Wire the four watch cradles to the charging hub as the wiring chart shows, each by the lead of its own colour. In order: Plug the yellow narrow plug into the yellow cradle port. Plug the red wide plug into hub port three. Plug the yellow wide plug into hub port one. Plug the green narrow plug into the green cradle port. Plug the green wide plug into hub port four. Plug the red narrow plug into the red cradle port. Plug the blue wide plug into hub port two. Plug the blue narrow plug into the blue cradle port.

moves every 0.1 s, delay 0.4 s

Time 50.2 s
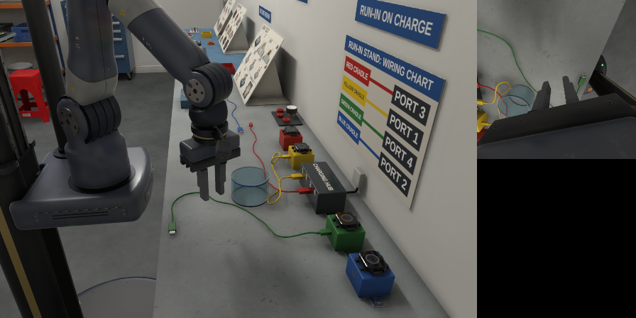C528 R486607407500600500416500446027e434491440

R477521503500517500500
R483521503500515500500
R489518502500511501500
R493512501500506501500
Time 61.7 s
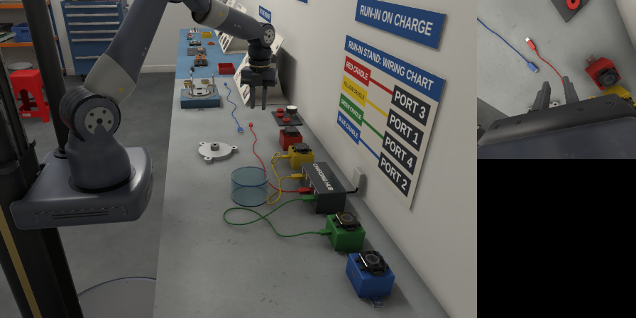C528 R519608541500600499597500477027e462512492

R496520514500492500500
R498510506501496500500
R499503501
hold
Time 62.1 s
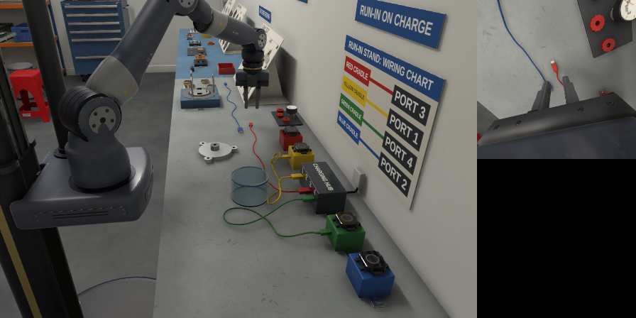C528 R516615557500600500600500498027e463519501

hold
hold
hold
R500498498
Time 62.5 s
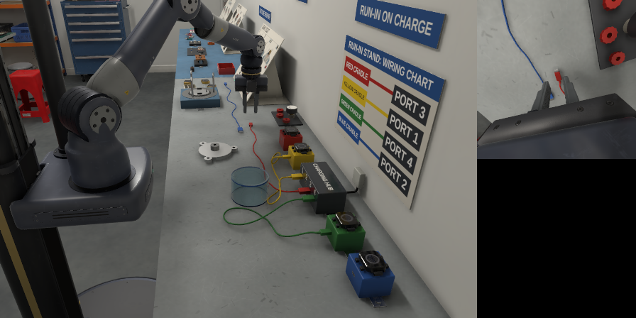C528 R515620560500600500600500503027e464523504

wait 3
R500509497
R500518494500502500500
R500521494
R500519496500502500500
R500516497
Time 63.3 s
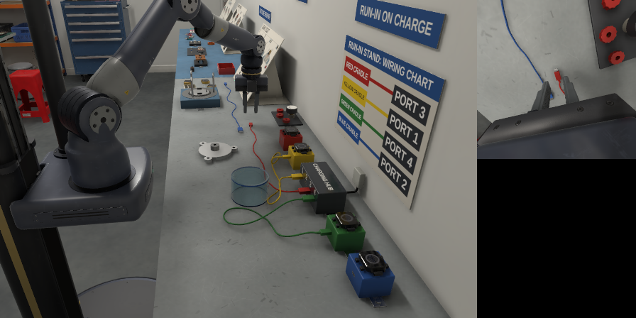C528 R515620559500600500600500503027e464523504

R500513498
R500507499
R499501499
hold
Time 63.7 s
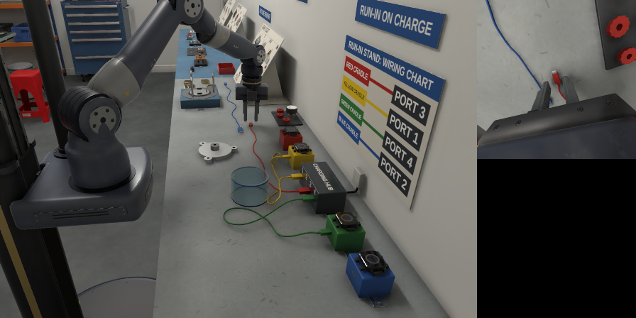C528 R516629558500600500600500501027e467526506

hold
R500499500500500500473
hold
R499499499
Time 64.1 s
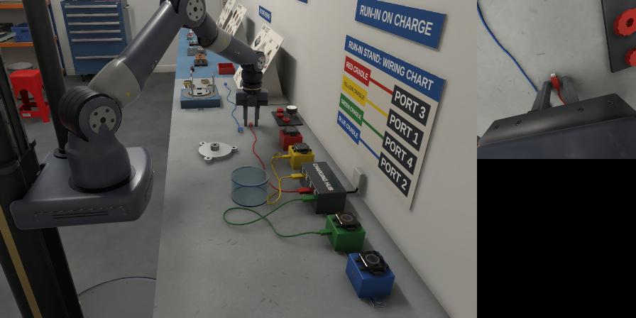C528 R516632557500600500600500500027e467527506

hold
hold
hold
R500488499501503500500
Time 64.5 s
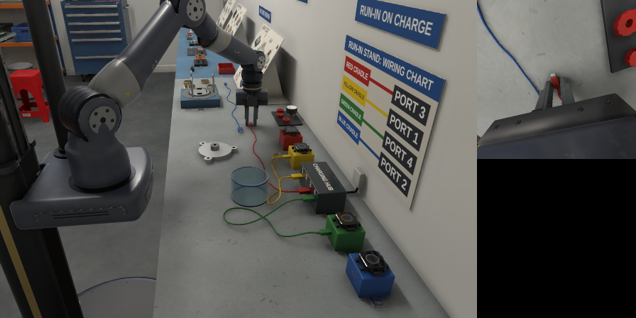C528 R516632558500600500600500500013e467527506

R500476498501507500500
R500471493500512500500
R500473488499516500500
R501475485499517500500
R501477484500518500500
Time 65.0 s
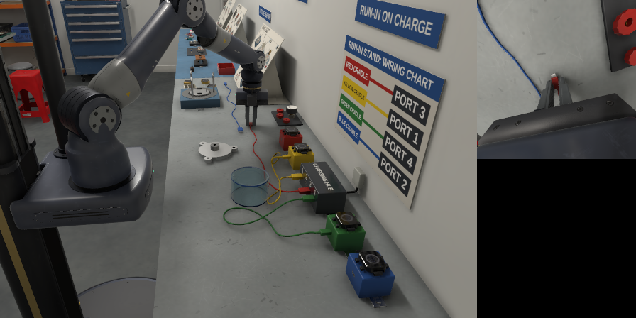C528 R516630558500600500600500499012e467526505

R501480482500518500500
R501483481500518500500
R501487480500518500500
R501490478500518500500
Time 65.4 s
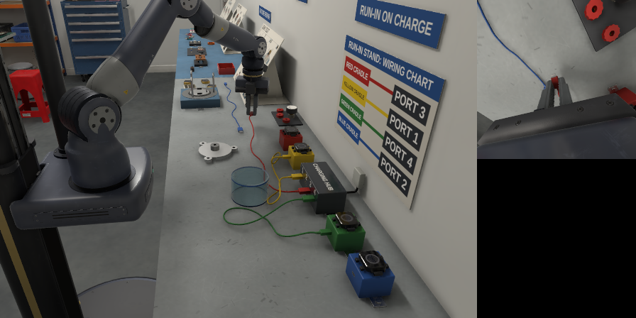C528 R516619553500600500597500477012e464520501

R502494477499517500500
R502498476499518500500
R502501475500518500500
R502503474500518500500
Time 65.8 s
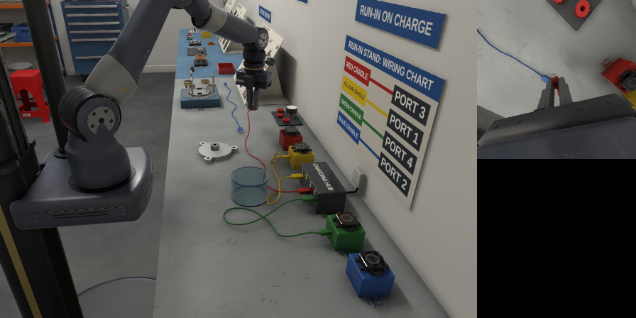C528 R517611544500600500586500448012e462512493

R503505474500518500500
R504506474500518500500
R506507475500518500500
R508507477499517500500
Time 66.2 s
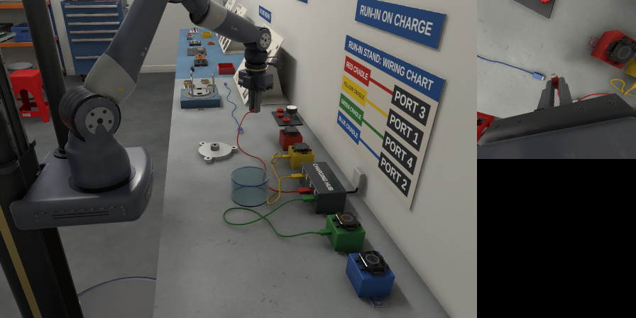C528 R518611534500600500569500428012e461509488

R511508479499518499500
R512510480500518499500
R513510481500517500500
R513509483500516500500
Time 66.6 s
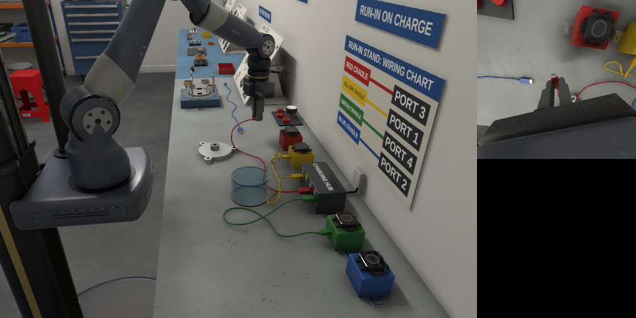C528 R520613525499600500550500413012e462508484

R510507487500512500500
R506505491500508500500
R503502495
R501500498
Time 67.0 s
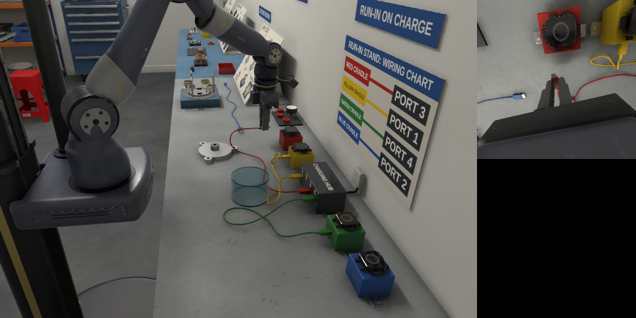C528 R525618516500600500525500403012e466510482

R500499499500500499500
hold
R499499500
hold
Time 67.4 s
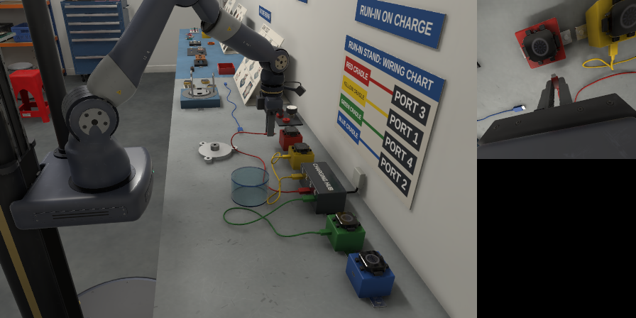C528 R529620512500600500512500401012e469512480

hold
hold
R499500500
hold
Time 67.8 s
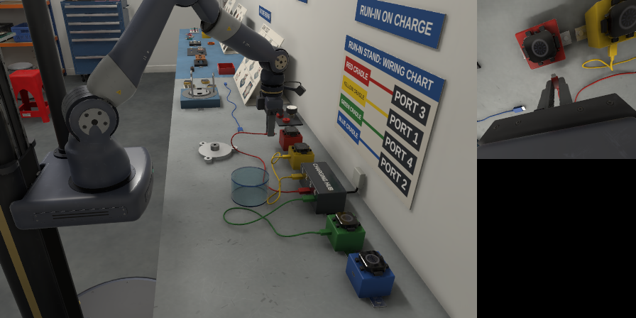C528 R529620512500600500512500401012e469511480

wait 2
R503507500
R507515501
R509513502
R509506501
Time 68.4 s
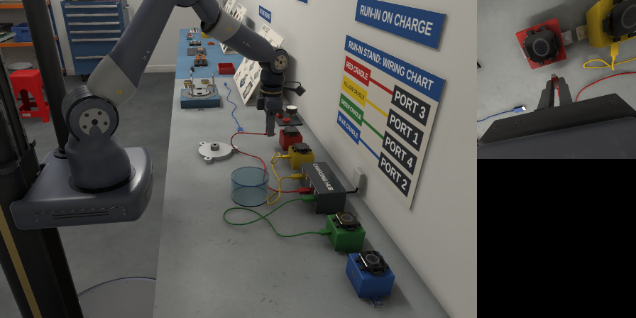C528 R529621513500600500512500401012e469512481

R508502500
R508500500
R509499500
R511499501
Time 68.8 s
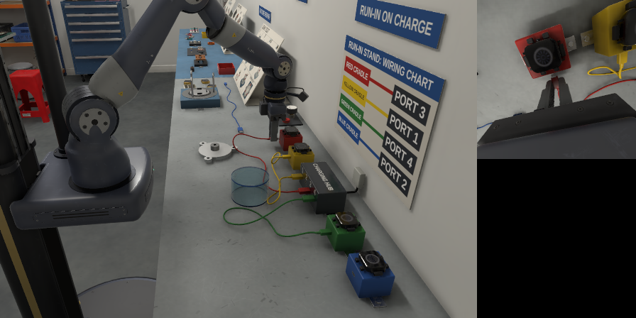C528 R533626514500600500512500401012e473516482

R510499501
hold
R502499500501500498500
R498499499
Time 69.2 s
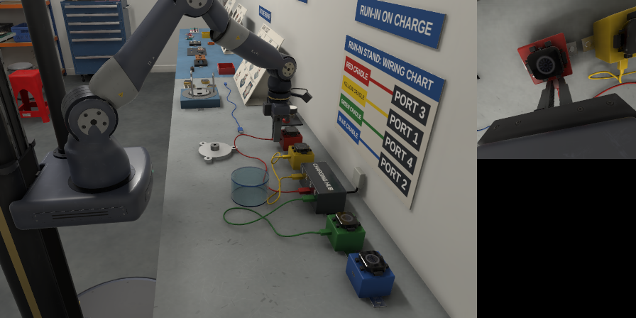C528 R535626514499600499512499401012e475518483

R497499499
hold
hold
R498499499500500500515
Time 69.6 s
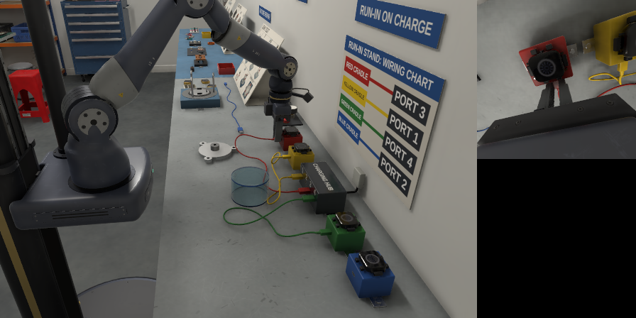C528 R535626514500600500512500401012e475517482

hold
hold
hold
hold
hold
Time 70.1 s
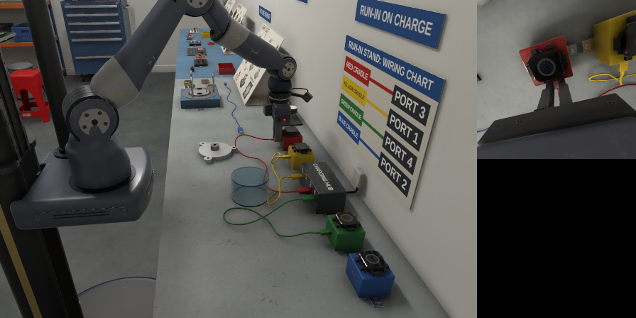C528 R535626514500600500512500401017e474517482

R499493499500501500500
R498482499500504500500
R496474501500508500500
R493470505500512500500
R490473508500516500500
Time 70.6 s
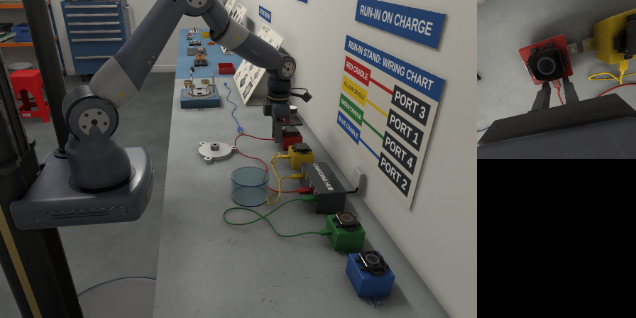C528 R534626514500600500512500401027e474517482

R489479510500517500500
R489485512500518501500
R489488513500518501500
R488490513500518500500
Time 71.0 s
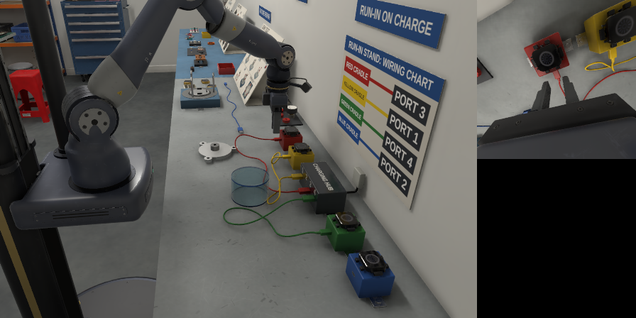C528 R533615516500600500497500400027e468511481

R486493513500518500500
R485496514500518500500
R485497515500518500500
R485498515500518500500
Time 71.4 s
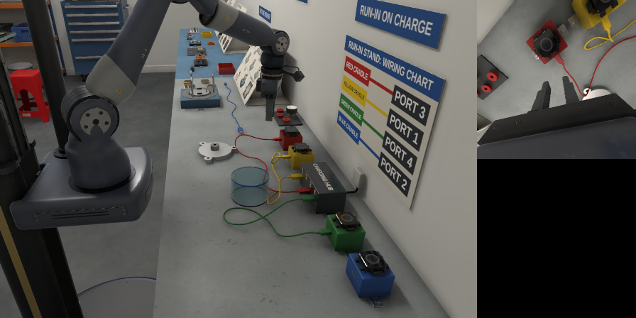C528 R528609521500600500470500404027e465509482

R484499515500518500500
R485499515500517500500
R485499515500517500500
R485500514500518500500
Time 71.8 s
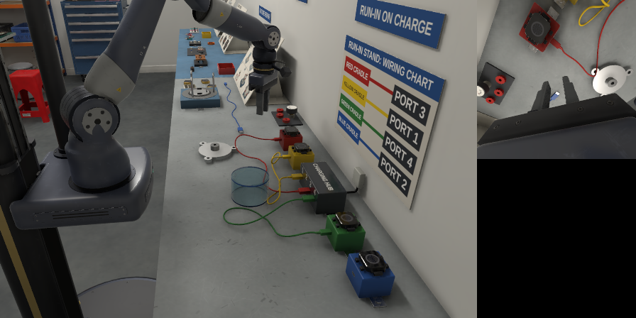C528 R522607528500600500445500416027e461508485

R485502514500518500500
R487504513500518500500
R488508511500518500500
R489511510500518500500
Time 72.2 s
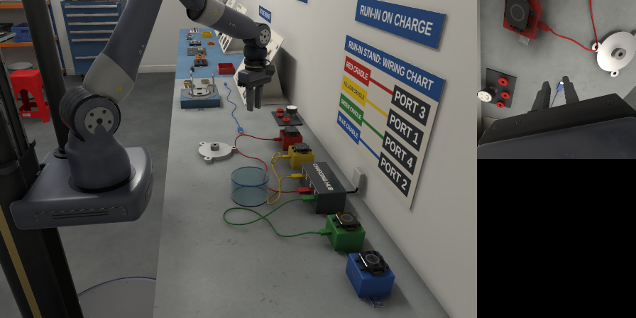C528 R515607535500600500425500434027e458508488

R491514508501517500500
R493516506501517500500
R493517506500517500500
R494514505500514500500
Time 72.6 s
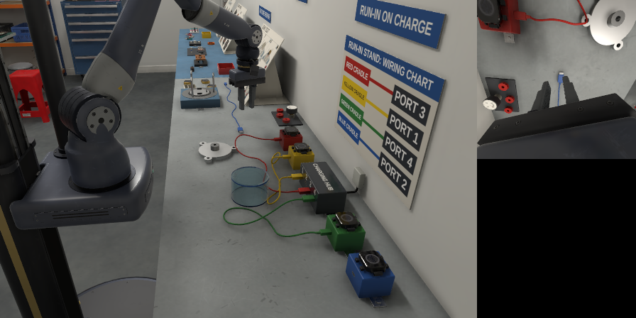C528 R510609540500600499411499454027e457508491

R496510503500510499500
R497506501500506500500
hold
hold
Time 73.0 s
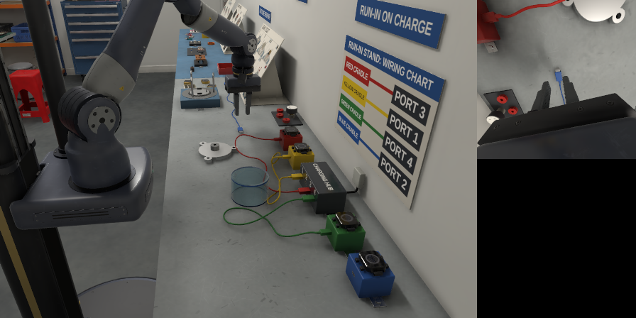C528 R507617544499600500402499481027e458511495

hold
hold
R500509501
R500519503500501499500
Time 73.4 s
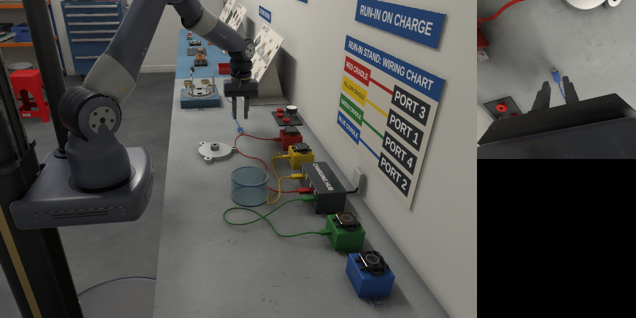C528 R506620545499600500401499488027e458512496

R499522504
R499518503
R499516501
R499512500
R499507499
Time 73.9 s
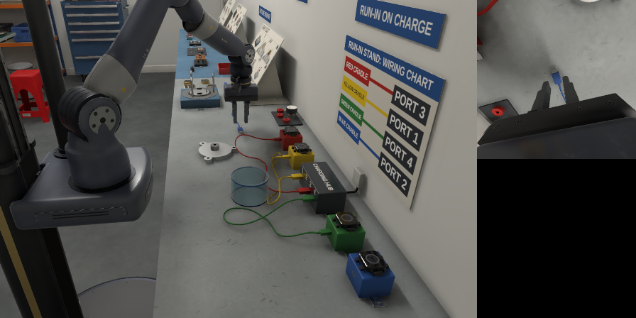C528 R506626547500600500401500489027e460515498

hold
hold
R499499499500500500473
hold
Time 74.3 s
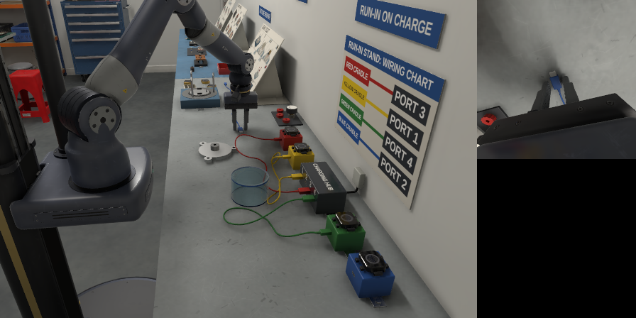C528 R506632547500600500401500489027e462518501

hold
R500499499
hold
hold
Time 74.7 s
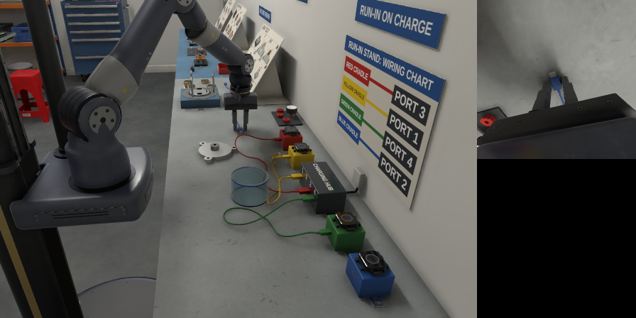C528 R506632547500600500401500489017e462518501

hold
R500487499500499500500
R500474497500496500500
R502463489501491500500
R503457480501486500500
R504454474500483500500
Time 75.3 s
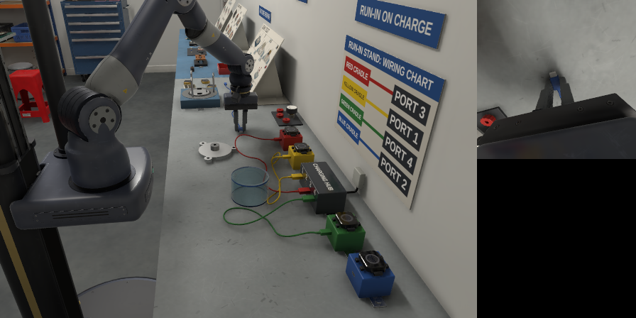C528 R506632547500600500401500489016e462518501

R506454471499482500500
R506460468499482501500
R507464465500482501500
R508473461500482500500
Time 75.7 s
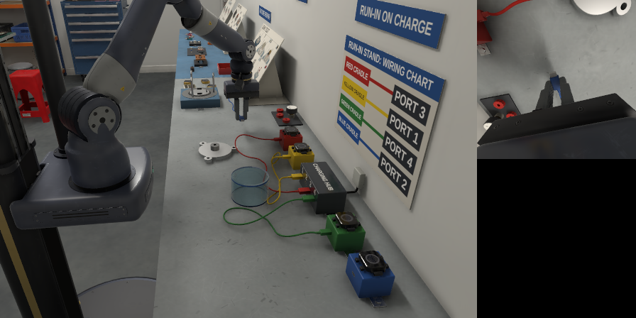C528 R507618543500600501403500476016e458510494

R509480457500482500500
R509490453500482500500
R510497450500481500500
R510502448500481500500
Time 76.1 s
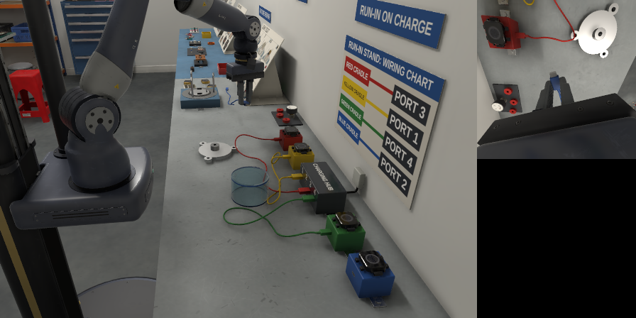C528 R510600529500600500413500451016e452502482

R511504448500482500500
R511505446500482499500
R510506447499482499500
R511507448499482500500
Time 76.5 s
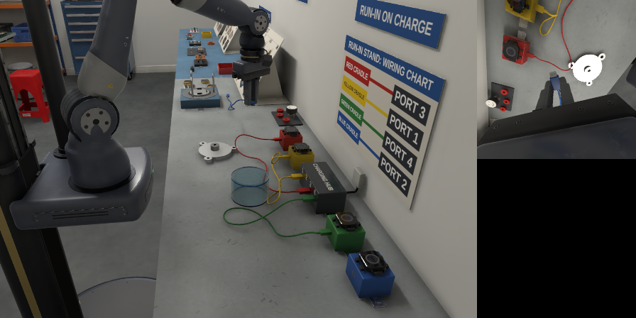C528 R515595507500600501432500426016e449497469

R512508448500482500500
R513512450500482500500
R515516453500482499500
R518521456499481499500
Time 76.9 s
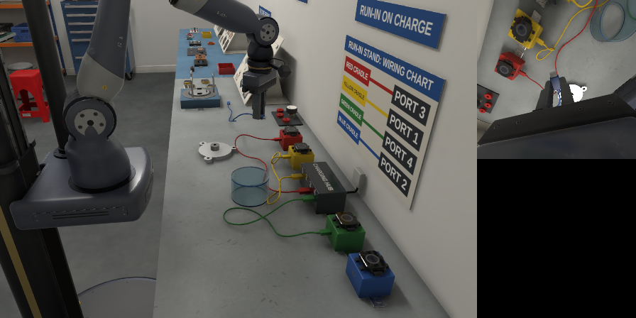C528 R519597487500600500452501413016e450496463

R519525460499481500500
R520529465500482500500
R520530469500484499500
R515524477500488499500
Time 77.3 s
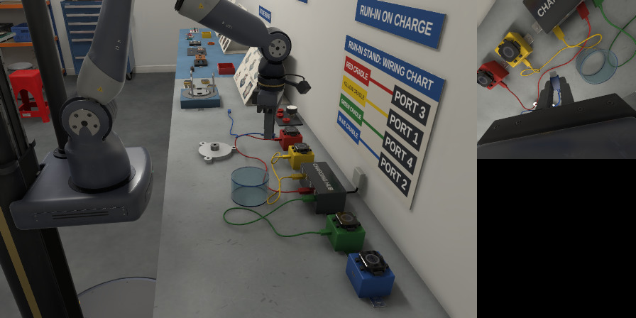C528 R526604462500600501481501402016e457499455

R510517485500491499500
R505508492
R501502497499499500500
hold
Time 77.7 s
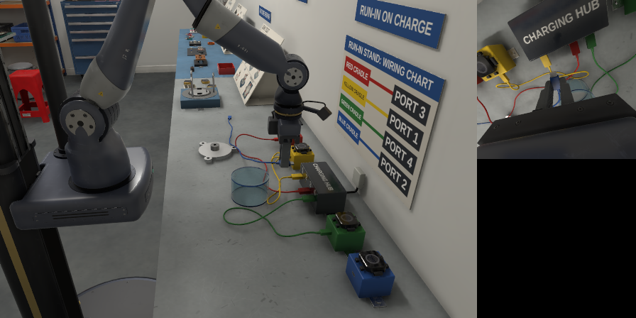C528 R534616448500600500506500400016e469506449

R499499501500500500500
hold
hold
hold
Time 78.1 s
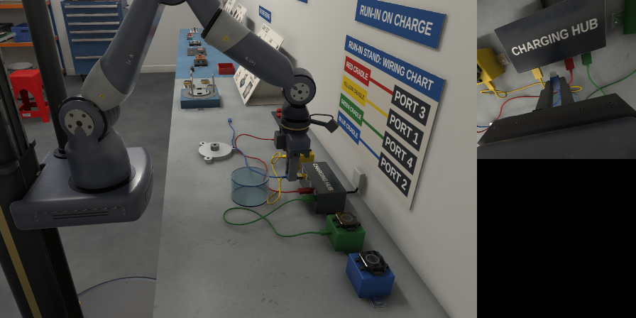C528 R536620445500600500512500401016e471507449

hold
R503507500
R505514500
R506513500
R506508500
R507504500
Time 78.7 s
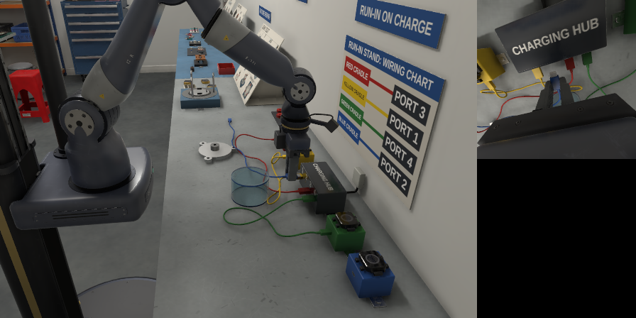C528 R537621445500600500512500401016e472508449

R507501501
R507499501
R508499501
R510500501
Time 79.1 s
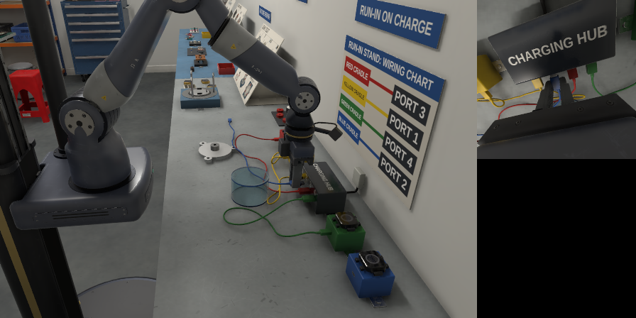C528 R540625445500600500512500401016e476511449

R511500501
R510500501
hold
R503500500
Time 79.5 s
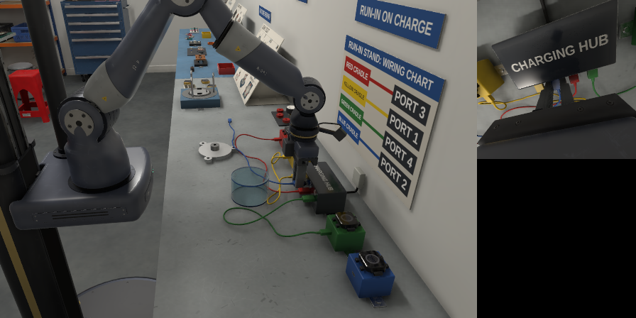C528 R541625446498600500512500401016e477513449

R499500500
R498500499
hold
hold
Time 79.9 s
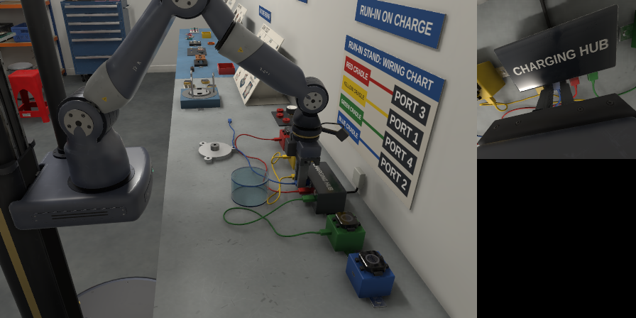C528 R543625446498600500512500401016e478513449

R498499500500500500511
hold
hold
hold
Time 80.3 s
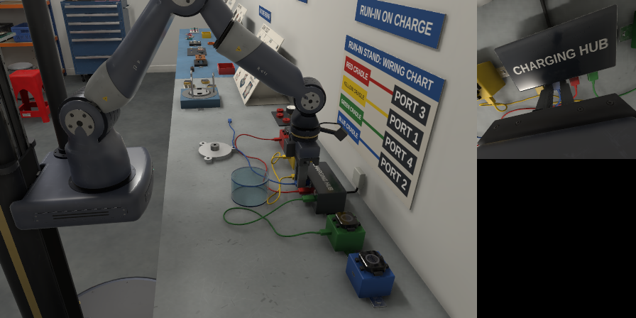C528 R543625446500600500512500401016e477513449

R499493499
R498483500500499500500
R496472506500496500500
R493464516500491500500
R489465529500487500500
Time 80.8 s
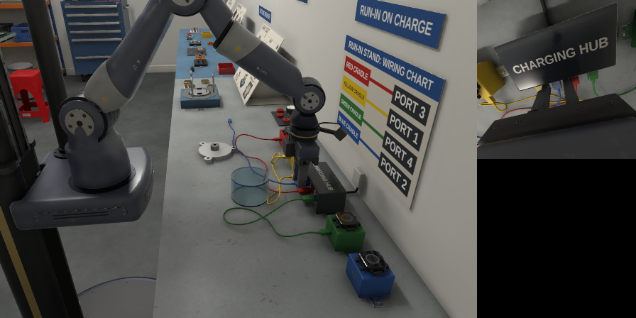C528 R542625446500600500512500401027e477512449

R485476540500484500500
R483487546500483500500
R481494549500483500500
R481498549501483500500
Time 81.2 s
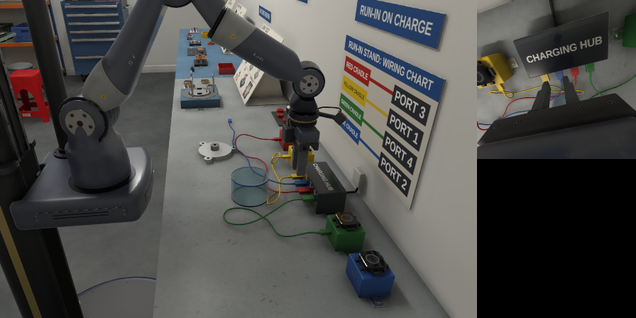C528 R541614449500600500518500402027e471507450

R481499549501483500500
R481499548501484500500
R480499548500484501500
R480499549500483501500
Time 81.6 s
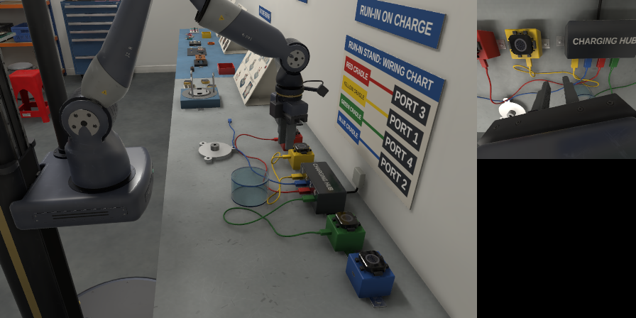C528 R534607468500600499542499409027e464502459

R481500549501484500500
R481500548501484500500
R481499548501483500500
R481499549501483500500
